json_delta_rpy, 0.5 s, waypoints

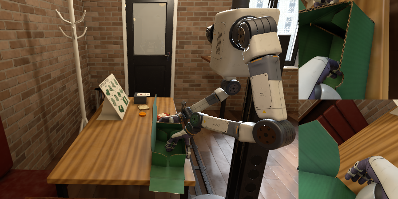R 361 -110 867, 34 90 -26, 94 -35 1, 57, tips 10 13 125, 21 83 126, 4 87 125, -12 90 122, -28 91 108. L 282 73 822, 12 27 -96, -67 73 12, 96, tips 15 8 123, 21 -108 123, 4 -106 125, -12 -106 122, -29 -104 102. Base. Camera 416 941 1413, 2 -94 -33, -100 -2 0

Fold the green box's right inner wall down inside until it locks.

{"right": {"position": {"x": -2.2, "y": 9.6, "z": 5.1}, "rotation": {"roll": -6.3, "pitch": -8.8, "yaw": -7.0}, "grip": 0.65, "thumb": {"thumb_x": 7.1, "thumb_y": -10.1, "thumb_z": -0.6}, "index": {"index_x": 0.0, "index_y": -0.9, "index_z": -1.1}, "middle": {"middle_x": 0.0, "middle_y": -5.8, "middle_z": 0.2}, "ring": {"ring_x": 0.0, "ring_y": -7.5, "ring_z": 0.0}, "little": {"little_x": 0.1, "little_y": -7.1, "little_z": 1.0}}, "left": {"position": {"x": -6.2, "y": 3.4, "z": -18.8}, "rotation": {"roll": 2.6, "pitch": 4.6, "yaw": -0.9}, "thumb": {"thumb_x": 0.0, "thumb_y": 4.0, "thumb_z": 0.0}, "index": {"index_x": 0.3, "index_y": -2.2, "index_z": -1.1}, "middle": {"middle_x": 13.1, "middle_y": -13.3, "middle_z": -1.7}, "ring": {"ring_x": 0.1, "ring_y": -0.2, "ring_z": 0.0}, "little": {"little_x": 0.1, "little_y": -0.2, "little_z": 0.2}}, "base": {"forward": 0.0, "left": 0.3, "turn_left": 0.0}}
